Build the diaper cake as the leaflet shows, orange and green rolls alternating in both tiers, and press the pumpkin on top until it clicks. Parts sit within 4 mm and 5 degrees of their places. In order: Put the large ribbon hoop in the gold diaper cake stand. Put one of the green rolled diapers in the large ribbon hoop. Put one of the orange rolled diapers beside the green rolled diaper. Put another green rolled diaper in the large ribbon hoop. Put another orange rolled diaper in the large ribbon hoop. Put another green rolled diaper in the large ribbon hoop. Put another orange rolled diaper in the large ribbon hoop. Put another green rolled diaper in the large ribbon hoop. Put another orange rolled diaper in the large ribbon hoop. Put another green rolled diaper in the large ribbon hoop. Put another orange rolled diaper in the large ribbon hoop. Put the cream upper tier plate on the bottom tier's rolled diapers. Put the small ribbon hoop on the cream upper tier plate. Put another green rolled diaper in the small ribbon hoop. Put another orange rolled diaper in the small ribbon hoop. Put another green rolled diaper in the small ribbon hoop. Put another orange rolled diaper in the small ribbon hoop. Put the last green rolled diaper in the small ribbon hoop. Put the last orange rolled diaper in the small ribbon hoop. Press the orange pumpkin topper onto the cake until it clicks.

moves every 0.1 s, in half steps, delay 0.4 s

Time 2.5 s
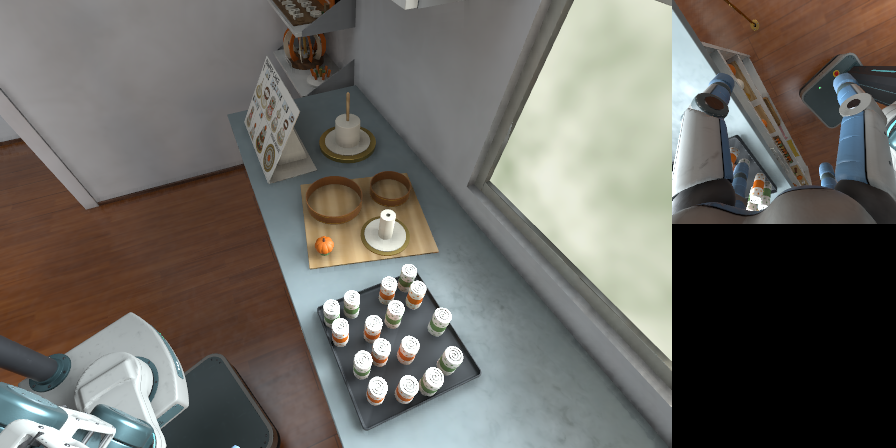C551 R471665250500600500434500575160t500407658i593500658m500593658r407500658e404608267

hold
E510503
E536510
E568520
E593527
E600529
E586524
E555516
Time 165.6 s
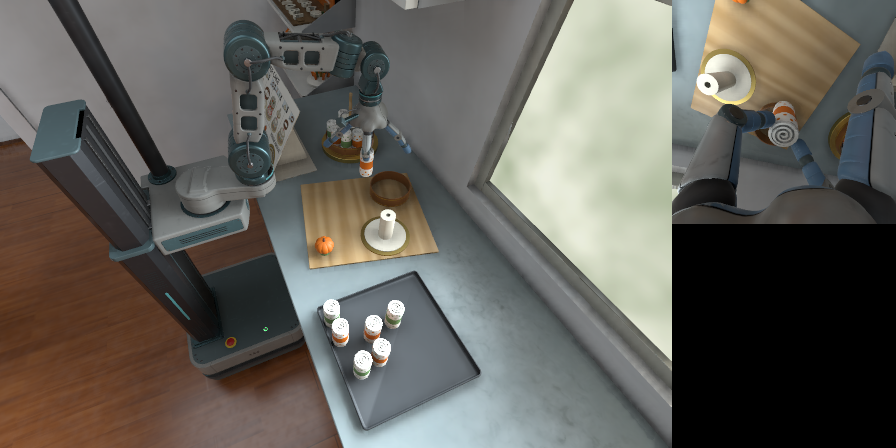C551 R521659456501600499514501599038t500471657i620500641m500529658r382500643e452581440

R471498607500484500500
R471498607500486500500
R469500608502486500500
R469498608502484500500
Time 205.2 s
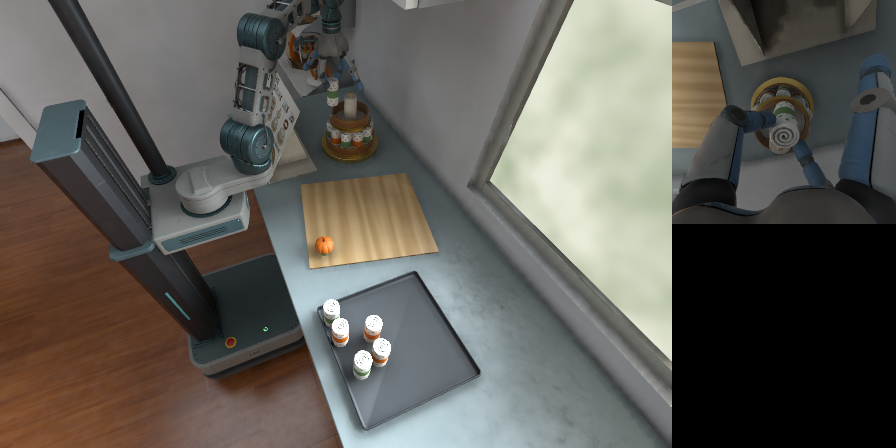C551 R498646535499600499561501579038t500472658i618500643m500530658r381500642e453589482

R532498525
R522500516
hold
hold
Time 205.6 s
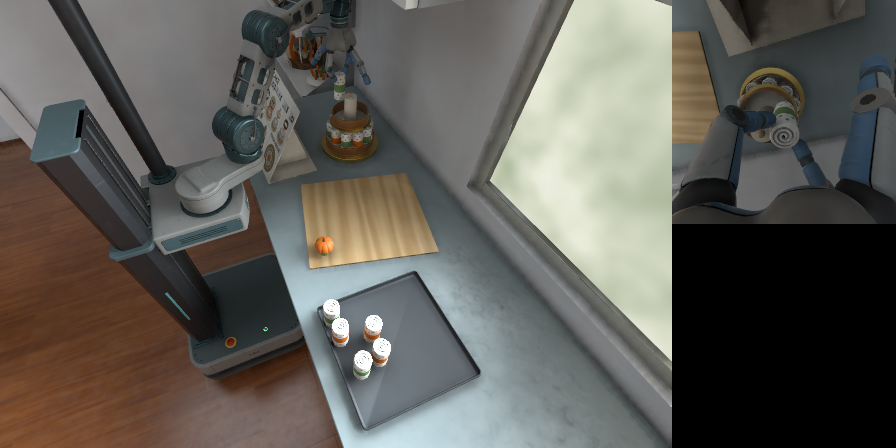C551 R504646543499600500562501579038t500472658i618500643m500530658r381500642e456594492

hold
hold
R503508494
R506518487
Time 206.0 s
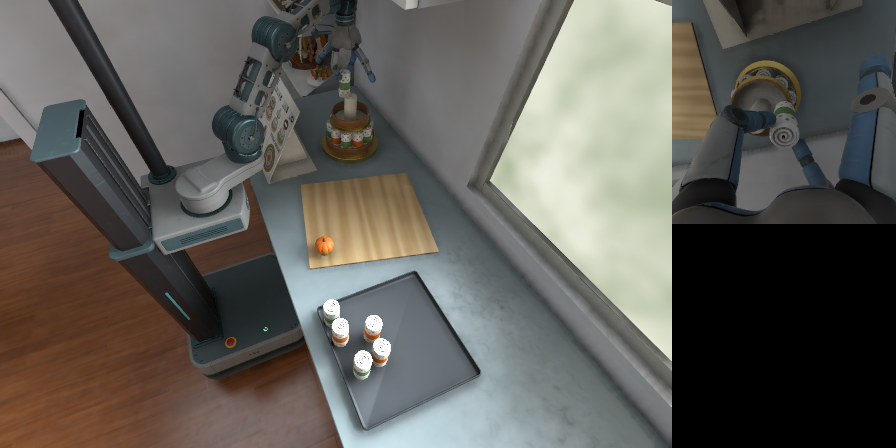C551 R507646545500600500562500579038t500472658i618500643m500530658r381500642e459597494

R505532483
R504544486
R501552492
R503552496
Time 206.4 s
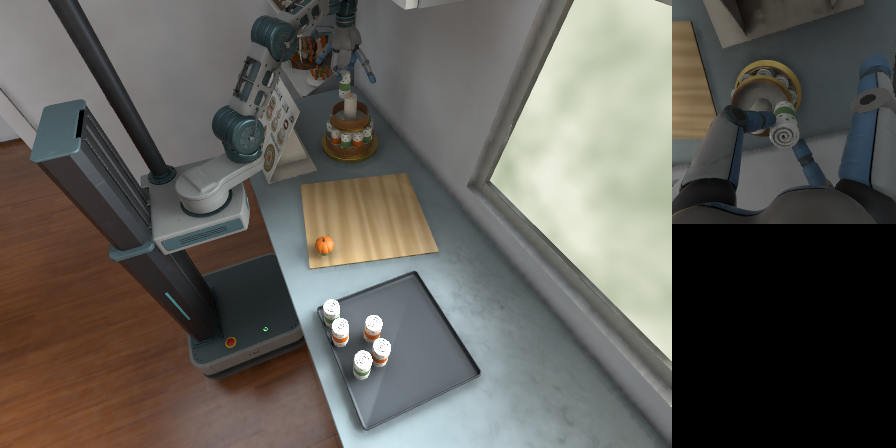C551 R508648544500600500562500579038t500472658i618500643m500530658r381500642e458596493

R500542498
R498526500t500502499m500497499
R500512500t500501500m500499500
Rt500499500m500501500
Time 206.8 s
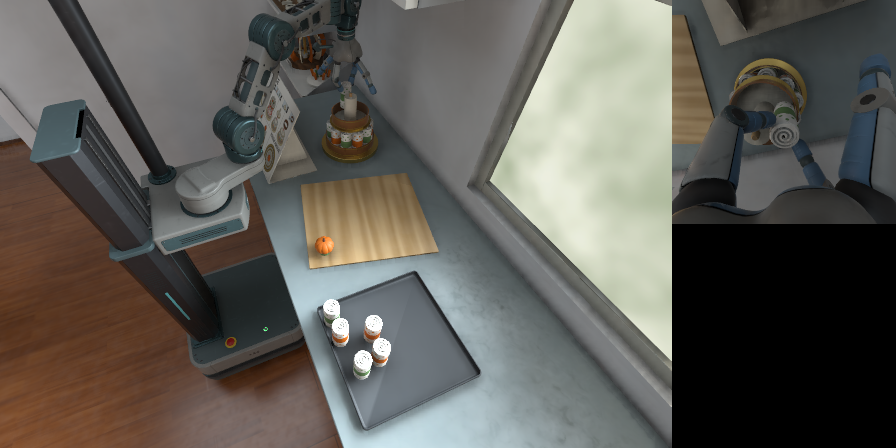C551 R508657542500600500562500579038t500472658i618500643m500530658r381500642e458594491

Rt500497500m500503500
Rt500496500m500504500
hold
Rt500497500i503500498m500501500r497500498
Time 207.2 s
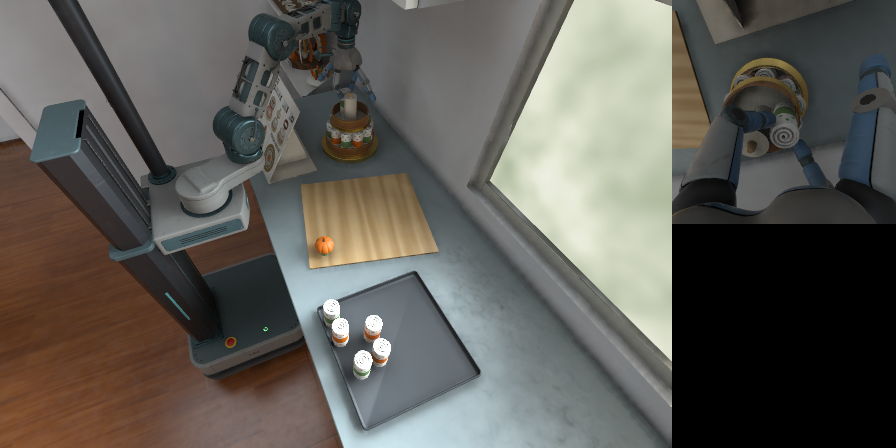C551 R508662542500600500562500579039t500472658i618500643m500530658r381500642e458594490

Ri504500496m500499500r496500497
Rt500500499i505500496r496500497
hold
Ri502500498
Rr499500499
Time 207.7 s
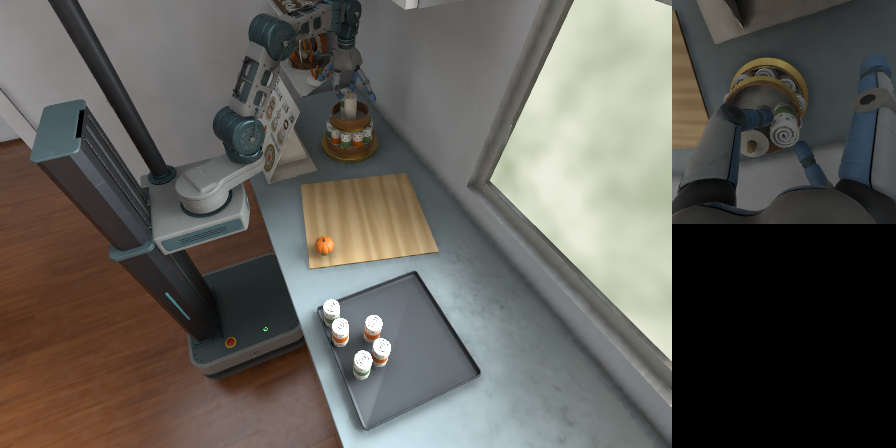C551 R508662542500600500562500579048t500467658i621500641m500533658r379500640e458594490

Ri501500499
hold
R500492500
R500478500
R500462490500502500500t500496500m500504499
R500452472500506500500
R503458444500512500500m500503500
R503476413500518500500
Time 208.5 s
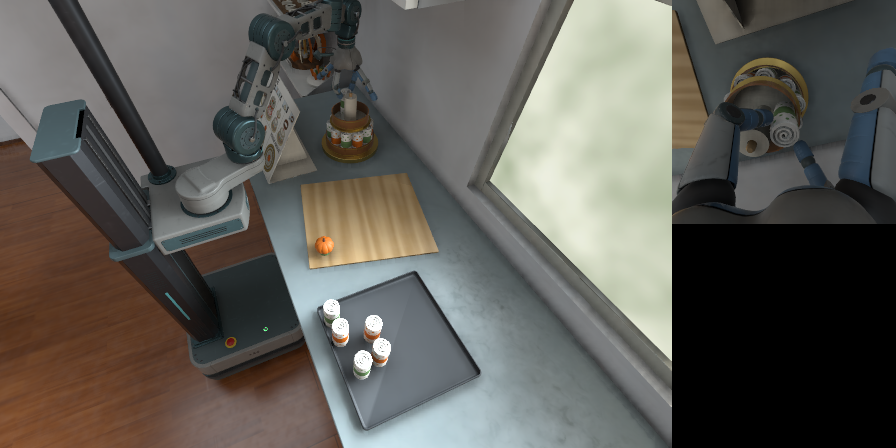C551 R508661542500600500562500579046t500468657i624500639m500533658r376500638e458594490

R504492395500522500500
R505502387500524500500
R505508387498524502500
R505514387498524502500
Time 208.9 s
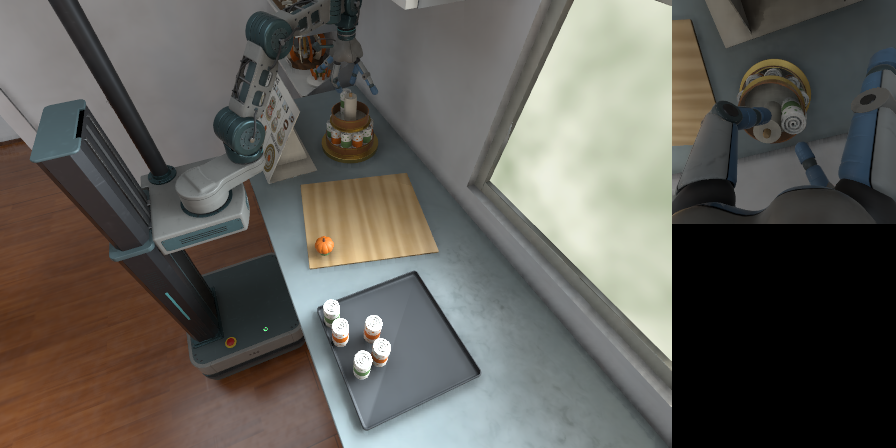C551 R509653536500600500565500576053t500464657i624500638m500536657r376500638e456591486

R505516387498524502500
R505516387500524500500
R505516387500524500500
R503518389498524502500
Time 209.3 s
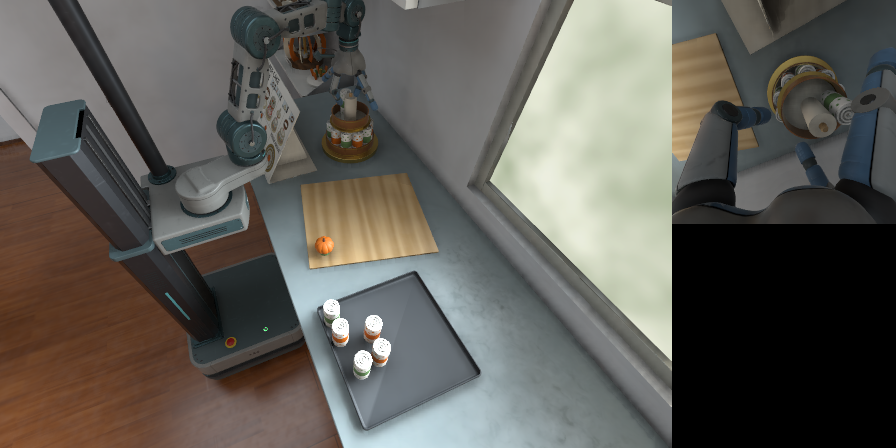C551 R510653513500600501577499564054t500464657i624500638m500536658r376500638e451584471

R503518389498524502500
R505518389498524500500
R505516387500524500500
R505518387500524500500
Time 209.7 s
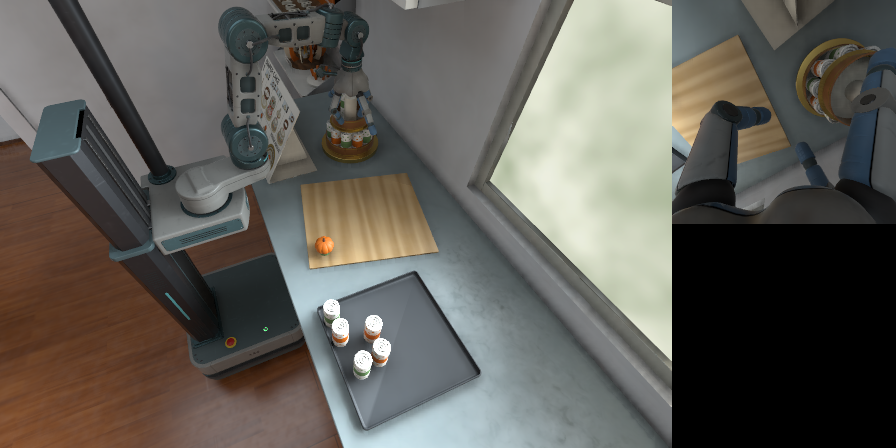C551 R511656489500600501587499549054t500464657i624500638m500536658r376500638e446581459

R505518387498522500500
R503518389498522502500
R503518389500524500500
R505518387500524500500e515502472
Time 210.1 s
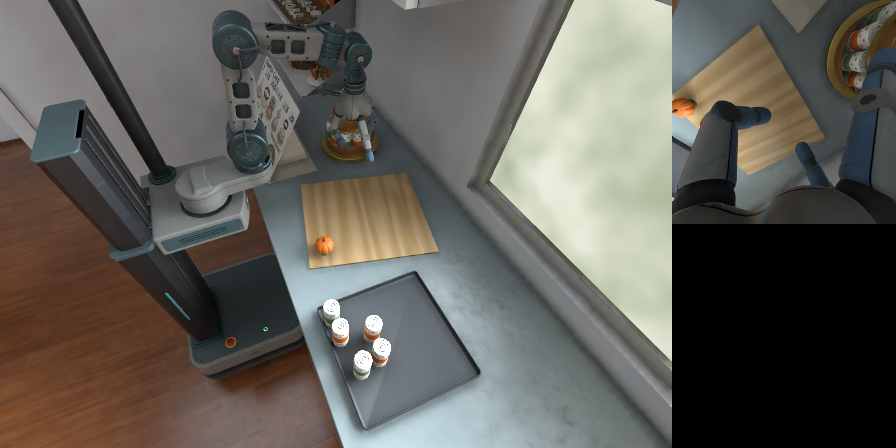C551 R513660466500600501594500533054t500464657i624500638m500536658r376500638e443580451

R505516387498524500500
R505518389498524500500
R505518389498524500500
R505518387500524500500
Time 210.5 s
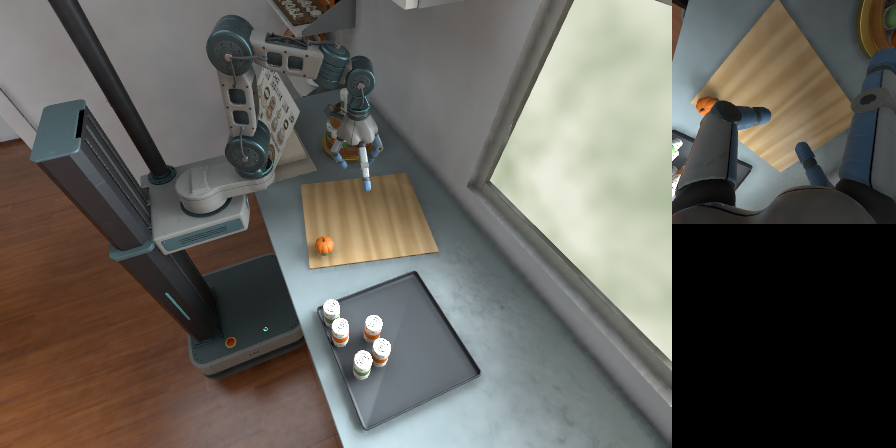C551 R514665439500600501599500514054t500464657i624500638m500536658r376500638e445580442

R505518389500524500500
R503518389498524500500
R505516387498524500500
R505518387498524500500
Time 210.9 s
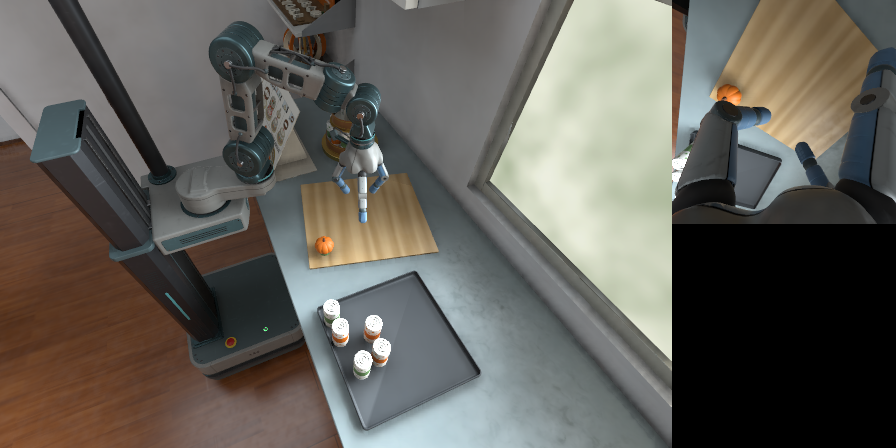C551 R515668418500600500600500499054t500464657i624500638m500536658r376500638e449580436

R505518387500524500500
R503518389500524500500
R503518389498524498500
R505518389498522498500
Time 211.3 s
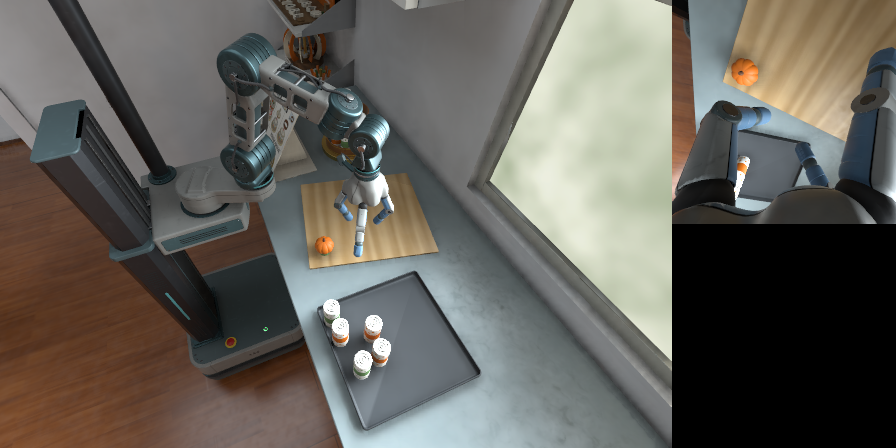C551 R517672395500600500598500482054t500464657i624500638m500536658r376500638e456582424

R505518389498522500500
R505518387498524500500
R505518391498524498500
R504516395498522498500
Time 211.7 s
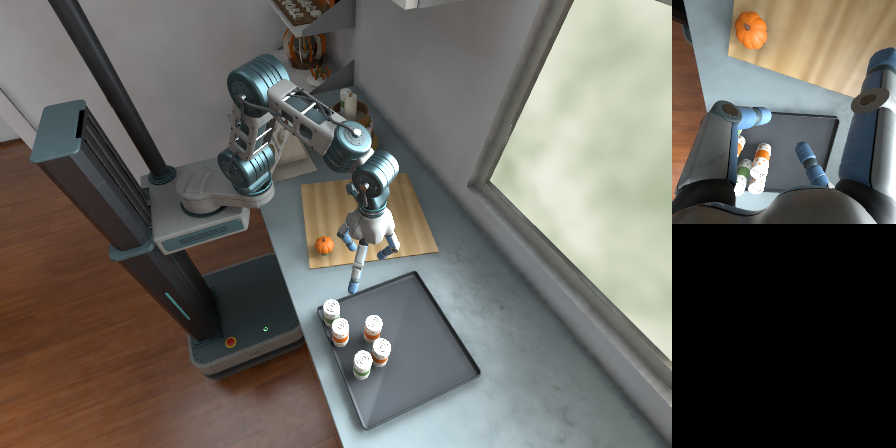C551 R518676371499600501593501465054t500464657i624500638m500536658r376500638e463586410

R503514413498518500500
R503510440498512500500
R503506468498506498500
hold
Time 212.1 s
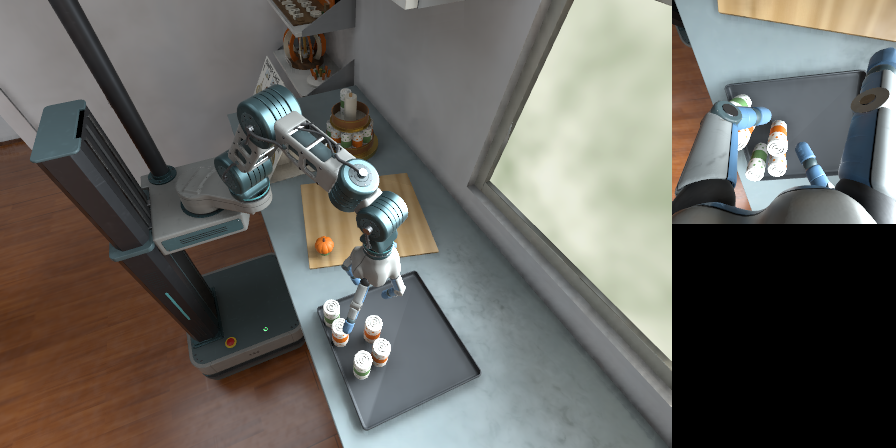C551 R519679347500600500586501449054t500464657i624500638m500536658r376500638e468593393

R498500498500502500500
hold
hold
hold
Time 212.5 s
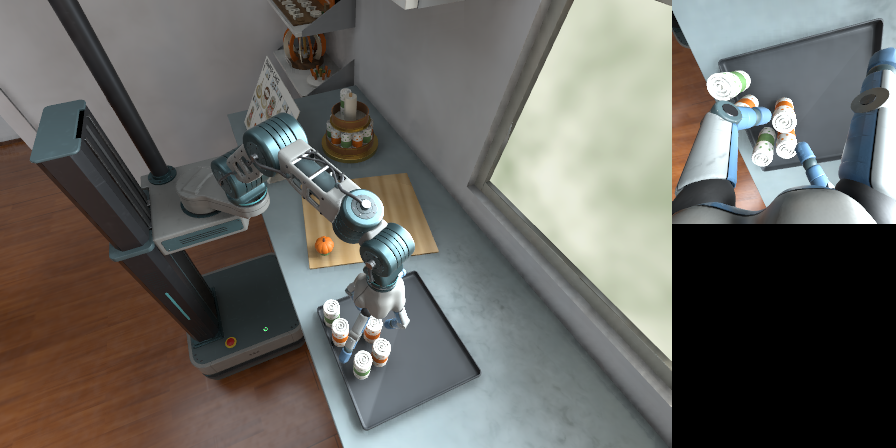C551 R520682334500600500581500441054t500464657i624500638m500536658r376500638e471600383

R500508500
R502520500
R502536502
R500544502t500505500m500494500
